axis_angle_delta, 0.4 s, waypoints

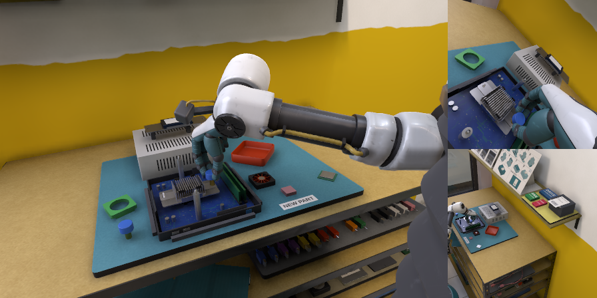R 418 -358 70, 0 0 -100, 79 -61 0, 17, tips 16 29 124, 24 62 125, 6 62 125, -10 41 57, -22 41 51. Base. Camera 233 118 356, 28 -86 -42, -96 -27 -7

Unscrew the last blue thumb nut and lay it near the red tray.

position: 0.0 0.0 0.0; rotation: 0.00 0.00 1.00 50.4; gripper: 0.3; thumb: -0.1 1.4 -0.4; index: -0.1 -0.6 -0.2; middle: 0.0 -0.6 -0.3; ring: -0.1 0.1 -0.1; little: 0.0 0.0 0.0
base: 0.0 0.0 0.0
